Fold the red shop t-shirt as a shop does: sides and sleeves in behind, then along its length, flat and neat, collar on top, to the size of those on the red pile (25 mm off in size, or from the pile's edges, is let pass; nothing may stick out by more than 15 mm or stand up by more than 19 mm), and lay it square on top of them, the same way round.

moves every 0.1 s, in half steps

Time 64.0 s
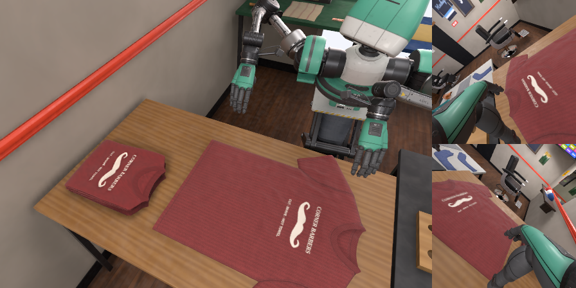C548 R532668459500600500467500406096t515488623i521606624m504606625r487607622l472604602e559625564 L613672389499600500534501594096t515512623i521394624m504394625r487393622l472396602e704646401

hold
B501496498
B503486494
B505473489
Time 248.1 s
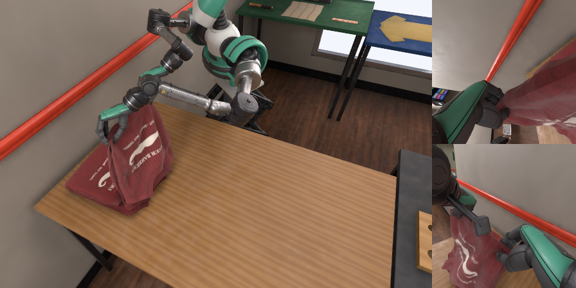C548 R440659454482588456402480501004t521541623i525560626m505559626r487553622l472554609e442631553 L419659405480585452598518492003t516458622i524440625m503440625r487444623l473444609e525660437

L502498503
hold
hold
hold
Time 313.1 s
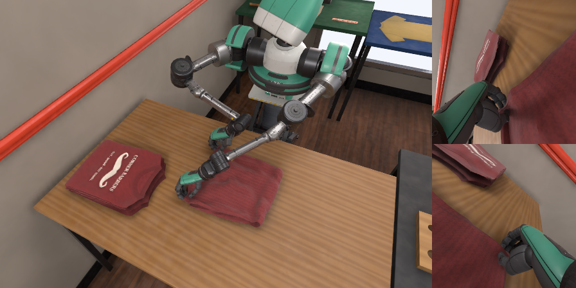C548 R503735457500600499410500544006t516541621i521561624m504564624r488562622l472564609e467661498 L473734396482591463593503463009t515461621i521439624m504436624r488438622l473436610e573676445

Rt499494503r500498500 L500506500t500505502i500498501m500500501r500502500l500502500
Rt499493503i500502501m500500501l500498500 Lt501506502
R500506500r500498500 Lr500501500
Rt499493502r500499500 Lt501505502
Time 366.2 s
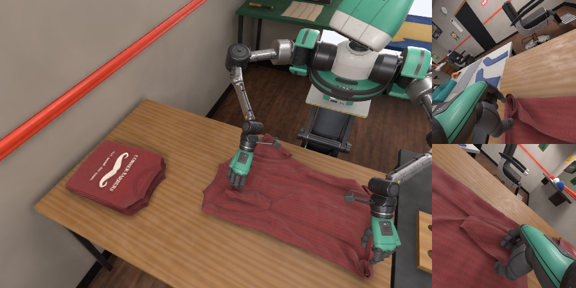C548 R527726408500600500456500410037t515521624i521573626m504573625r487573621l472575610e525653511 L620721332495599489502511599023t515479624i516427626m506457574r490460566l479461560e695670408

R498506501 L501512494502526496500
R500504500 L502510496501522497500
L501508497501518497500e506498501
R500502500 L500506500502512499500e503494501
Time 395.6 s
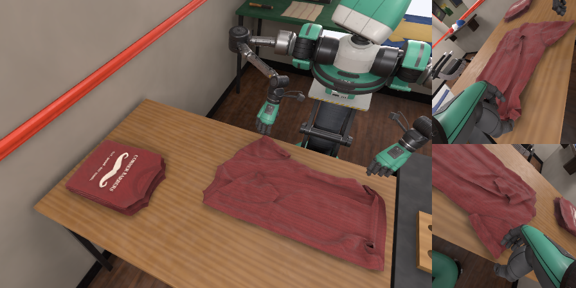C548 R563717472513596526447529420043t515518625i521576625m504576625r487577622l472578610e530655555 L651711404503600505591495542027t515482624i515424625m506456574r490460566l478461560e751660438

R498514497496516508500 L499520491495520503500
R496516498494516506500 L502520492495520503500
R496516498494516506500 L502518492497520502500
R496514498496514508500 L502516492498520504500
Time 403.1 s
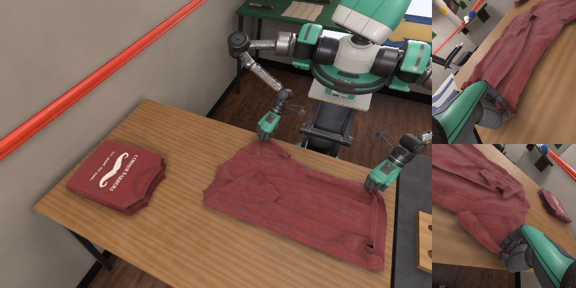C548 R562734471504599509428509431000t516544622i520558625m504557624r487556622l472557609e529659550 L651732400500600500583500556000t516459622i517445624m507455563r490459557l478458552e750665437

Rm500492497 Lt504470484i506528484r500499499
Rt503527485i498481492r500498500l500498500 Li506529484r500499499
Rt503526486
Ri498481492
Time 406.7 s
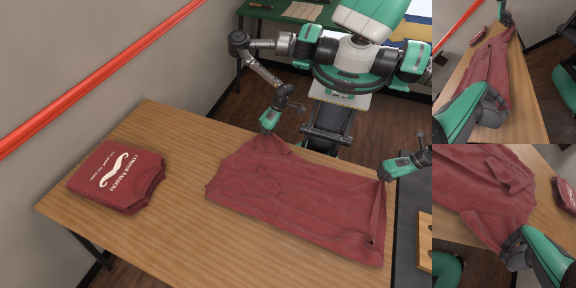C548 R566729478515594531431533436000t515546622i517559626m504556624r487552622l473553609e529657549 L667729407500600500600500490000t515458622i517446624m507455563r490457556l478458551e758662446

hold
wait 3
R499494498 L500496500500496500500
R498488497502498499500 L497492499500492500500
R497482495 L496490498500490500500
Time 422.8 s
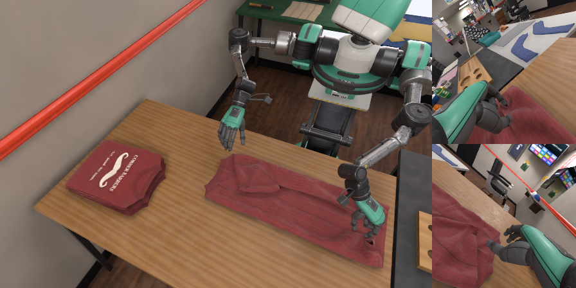C548 R519701440491598482457480412038t563558610i524614618m504608629r486594624l468582608e530656555 L620719349494599487424504565011t515472624i515434626m506457574r490460566l478461560e671667425

Rt494545464i502525483r497549475l492536482
Rt490523480i501509492l496524483
Rt491509493i501505495m500509491r499509490
Rt494504498m500507493r500503496l499505494
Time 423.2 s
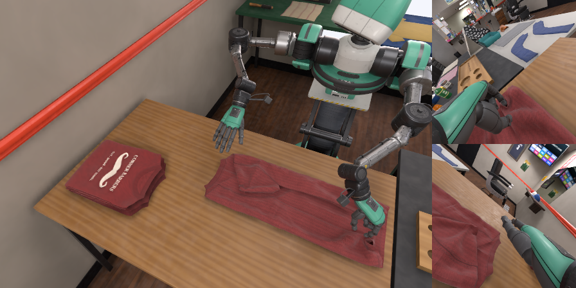C548 R519701440491598482457480412029t560601575i526641600m505649607r482643600l460621588e530656555 L620719349494599487424504565011t515472624i515434626m506457574r490460566l478461560e671667425

R508504497498500501500t495503499 L502498499t500506500i500495499
R518510491494500502500 L505498497501496502500t500511500i500489499
R528516484491500504500t499500500 L508500494503494501500t500512500i500488500
R531520482489500505500 L510500493504492502500
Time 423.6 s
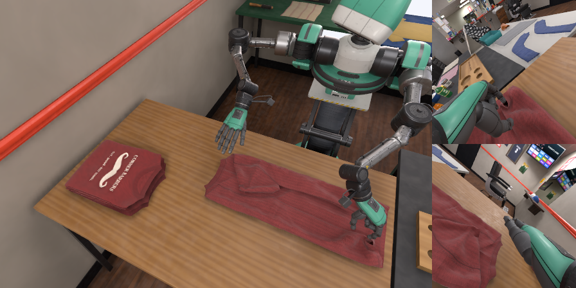C548 R522703438490597479457476413030t555604574i527643597m505654602r482645597l460622585e530657554 L621719348493599488423503563026t515481624i515425625m506457574r490460566l478461560e670667425

R533524478489500505500e497498488 L510500493504492502500
R537526476489500505500 L512500492504492502500
R537528473487498506500 L512500492504492502500
R540536474489498505500 L512502492504490502500
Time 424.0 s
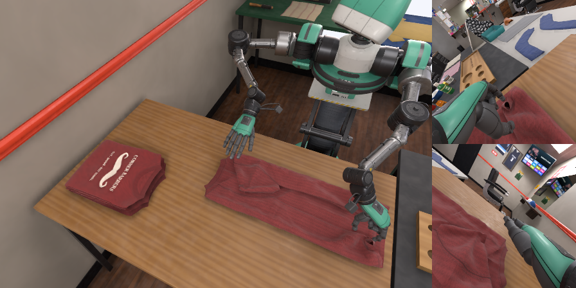C548 R529709432486595471459467415030t556603574i527643597m505654602r482645597l460623585e529657550 L623719347492599490419499559031t514485624i515422625m506457574r490460566l478461560e667666427

R538538470489500505500 L512500492503492501500
R538540470489500505500 L512502492503492501500
R535542470491500504500 L512502492503492501500
R532542469493500504500 L508502494503494501500
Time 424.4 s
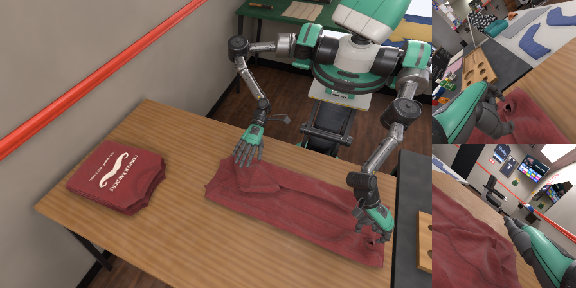C548 R537717426483592464460460418030t556603574i527643597m505654602r482645597l460623585e529661542 L626719345492599492416497554031t514485624i515422625m506457574r490460566l478461560e661665430

R530544468493500504500e501516451 L509502496501496502500
R530544468 L509502496e507502493
R527544468 L509504496e514504488
R527548468498500501500 L508506497e509504492
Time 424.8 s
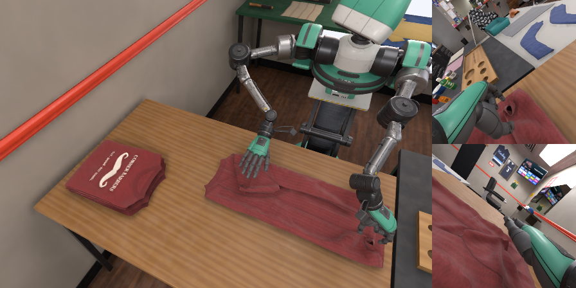C548 R543726419481590461460457419030t556603574i527643597m505654602r483645597l460623585e529665531 L627720344491599493415496552031t514485624i515422625m506457574r490460566l478461560e660665431

R522548468 L506510498e504506495
R518548469 L504510499e506506494
R512546471 L504512499e502508496
R505544475 L506512498
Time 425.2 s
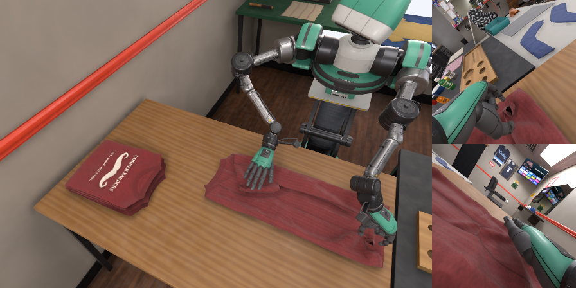C548 R546737412481590461460456419030t556603574i527643597m505654602r483645597l460623585e532670522 L628722344491599493415496552031t515485624i515422625m506457574r490460566l478461560e661666430

R496540476 L504514499
R493536476 L504512499
R493532478 L501510502
R491526479 L503510501
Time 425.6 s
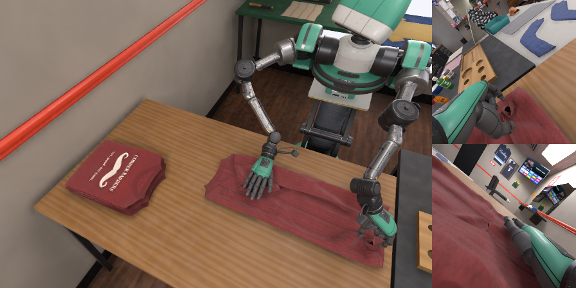C548 R545744407481590461461456419030t556603574i527643597m505654602r483645597l460623585e535675516 L629725344491599493415496552031t514485624i515422625m506457574r490460566l478461560e662667430

R495518484 L503508501
R497508492 Le483500511
hold
hold
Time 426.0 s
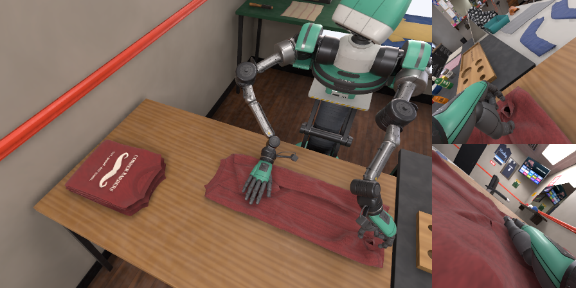C548 R544747405481590461461456419030t556603574i527643597m505654602r483645597l460623585e536676514 L629726344491599493415496552031t515485624i515422625m506457574r490460566l478461560e660667431

R501500502
hold
hold
R500504500
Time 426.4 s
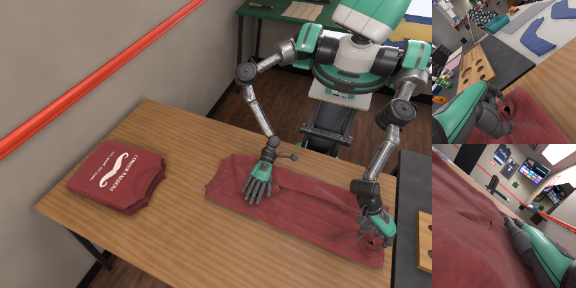C548 R544747405481590461461456419030t556603574i527643597m505654602r483645597l460623585e536676514 L629726344491599493415496552031t515485624i515422625m506457574r490460566l478461560e660667431

R501510502
R501514502
R501514502
R500512500
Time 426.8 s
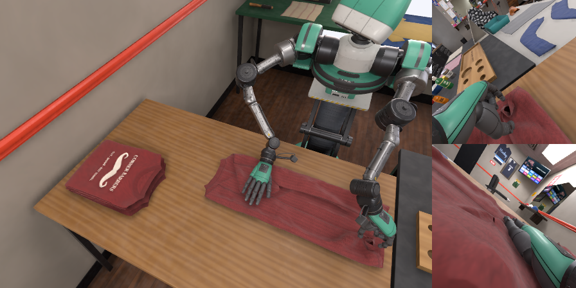C548 R544750405481590460461456419030t556603574i527643597m505654602r483645597l460623585e537678514 L629726344491599493415496552031t515485624i515422625m506457574r490460566l478461560e660667431

R500510500
R501510502t500501500
R501512502l501500501
R501514502
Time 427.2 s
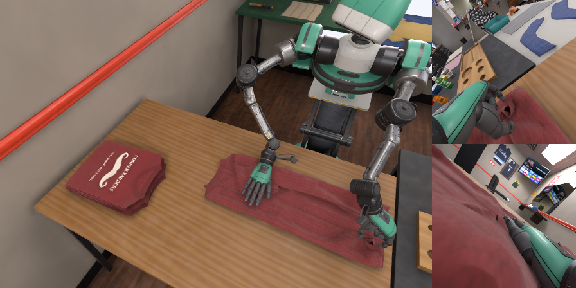C548 R544751405480590460461455420030t556604574i527644597m505654601r482645597l460624584e537679514 L629726344491599493415496552031t515485624i515422625m506457574r490460566l478461560e660667431

R501514502l501498502
R499514503t499500501m500499501l500498502
R499516503
R499518503t499499502
R499520503l500498502
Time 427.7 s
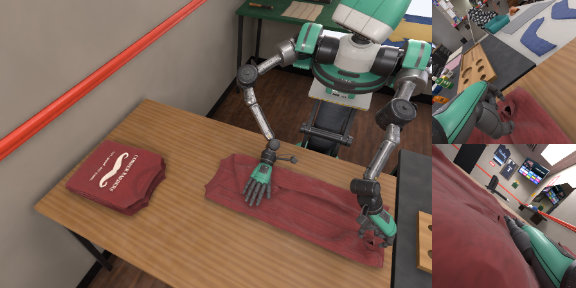C548 R545751405480589459461455420030t556604574i527644596m504654601r482645597l460624584e537679514 L630726344491599493415496552031t515485624i515422625m506457574r490460566l478461560e660667431

Ri500499501
R499520503r500499501l500498503
Rm500499502
Ri500499501
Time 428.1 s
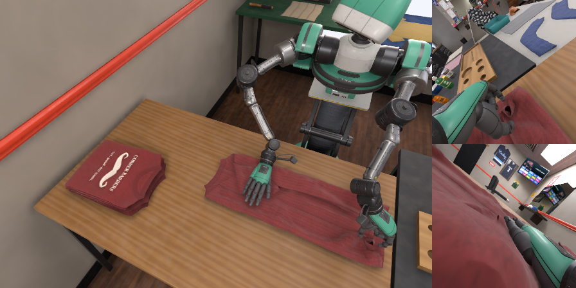C548 R545751405481589459461455420030t555604574i527644597m504654601r482645597l460624585e537680514 L630726344491599493415496552031t515485624i515422625m506457574r490460566l478461560e660667431

Rm500498502l500498502
Rt501499502l500499501
Ri500499500r500500501l500498502
R499522503t500499502
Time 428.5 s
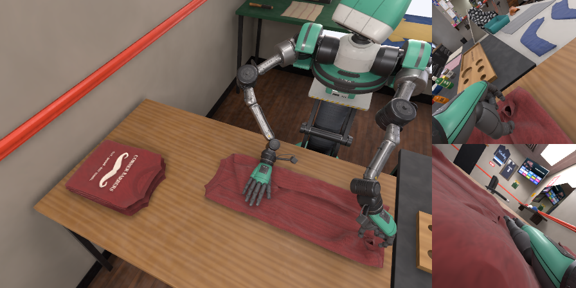C548 R545751405480589459461455420030t556604574i527643596m504653602r482646597l460623585e537680514 L630726344491599493415496552031t515485624i515422625m506457574r490460566l478461560e660667431

Rt501499502r500499502l500497503
Ri500499501
Rt500499502i500499502r501500500
Rm500499501r500501499l501498502
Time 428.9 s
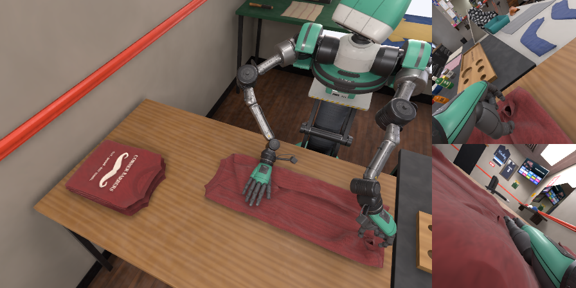C548 R545751404481589459461455420030t556604575i527643597m504653602r482645598l460623585e537680514 L630726344491599493415496552031t515485624i515422625m506457574r490460566l478461560e660667431

R499522503504500499500r500501498
R498522504
R498522504t501499501
hold
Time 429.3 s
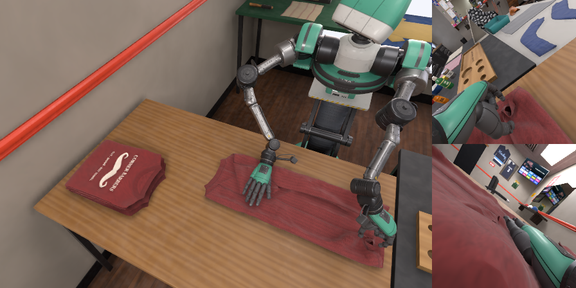C548 R545751404481589459461455420030t557604574i527643597m504653602r482645598l460623585e537680514 L630726344491599493415496552031t515485624i515422625m506457574r490460566l478461560e660667431

Rr500501498 L496504498e513506491
Rt499499501r500501497 L495508496497500502500e532510479
Rr500501497 L494514494493500504500e547514474
Rt499499502i500500501r499501497 L498516497489500505500
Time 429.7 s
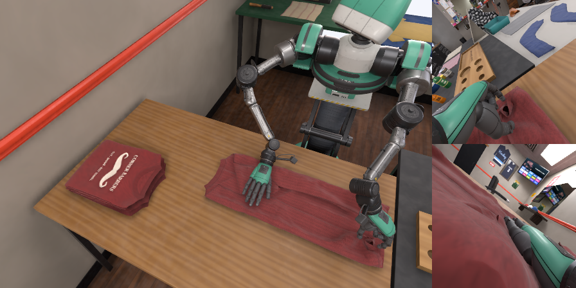C548 R544751405481589459461455420029t554604574i527643597m504653602r483645598l461623585e537680514 L629727344489599489415496552031t515485624i515422625m506457574r490460566l478461560e665669428

Rr499501496 L498518501489500505500
Rt501499502r499502495 L497516499490500507500
Rt501499501r499502494l500498503 L496518501490500507500
Rt501499501i500499500r500500501 L497518499490500507500
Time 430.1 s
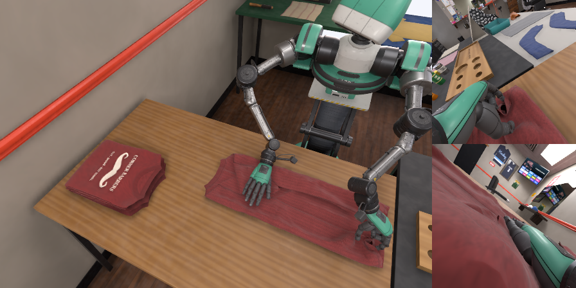C548 R545751405481589459461455420030t555604574i527644597m504653602r482647592l460623585e537680514 L629731344485597481415497552031t515485624i515422625m506457574r490460566l478461560e675673424

Ri500499500r500500501l500498503 L497516499491500504500
Ri500499499r500499503 L497514499493500504500
Ri500499499r500498503 L502510496495500503500
Ri500499499l500499501 L511506491t501499500i500501500
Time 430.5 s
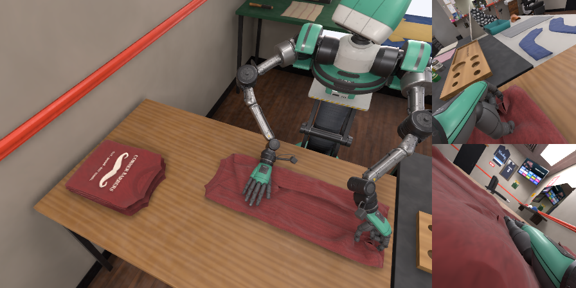C548 R545751405480589459461454420029t555604574i527643598m504653602r482646596l460623585e537680514 L629733343482595476415497552031t515485624i515422625m506457574r490460566l478461560e679675423

Ri500499499 L517504489
Ri500499498 L519502490t500498500
Rt501499501i500500497l500497502 L521502491t500496500i500504500
Ri500502494 L521502491t500500501i500501500
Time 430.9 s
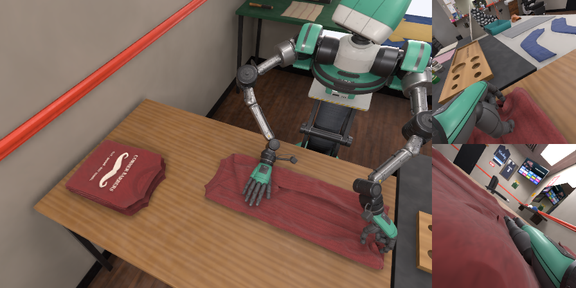C548 R545751405481589459461455420029t555604574i527643595m504653602r482645597l460623585e537680514 L633733342482595476415497552027t515482624i515424625m506457574r490460566l478461560e683675422

Ri500501496 L522502490t500498500i500503500
Ri500501500r501499501 L521502488t501491499i501508499m500500499r500500498l501499498
Ri500500503l500497503 L521502488t500496500i500503500m500500501r499500500l501500500
Ri500499504 L519502490t500493499i500506499m500499500r500500499l500500499
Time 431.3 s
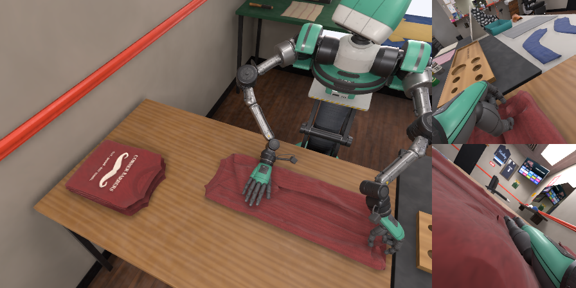C548 R545751405481589459461455420030t555604574i527645594m504654602r482645597l460622585e537680514 L638733340482595476415497552021t516479624i516429625m506457574r490460565l479461559e687675421

Rm500498502l500497504 L521502491t499501500i499499500r500500501
Rt501498502 L522502490t500497500i500502500l500500501
Rl499498503 L522502490t500501500i500498500m500500501
Rm500499502 L521502488t500497500i500502500
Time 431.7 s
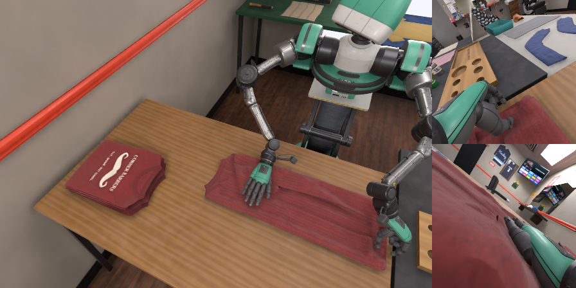C548 R544751405481589459461455420030t555604574i527644596m505653602r482645597l460623585e537680514 L643733338482595476415497552019t515477624i515430625m506456574r490460566l479461560e691675421

Rr500499501 L518502491t500490498i501509498m500500498r500500498l500499498
L516502492t500498500i500501500m499500500r500501500l500500499
Rt503498501i500499501 L511492495t500495499i500504499r500501500
L504478499t499504501i499496501m500500501r500500501
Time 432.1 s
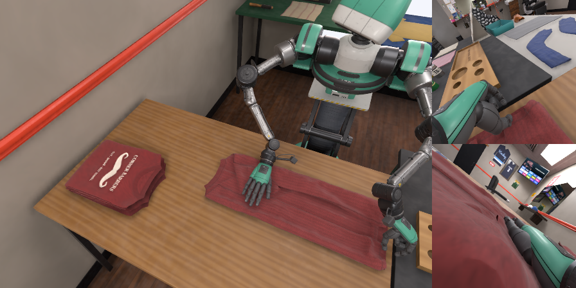C548 R544751405481589459461455420030t555604574i527643597m505654602r482645597l460623585e537680514 L646732338482595476415497552011t515471623i516434624m506456574r490460566l478461559e694675420

Rt501499501 L502466503l501500501
Rt500500501r500500501 L502460506e517478493
Rt498500501 L503458512t500501500
Rr500499502 L504458517501498497500
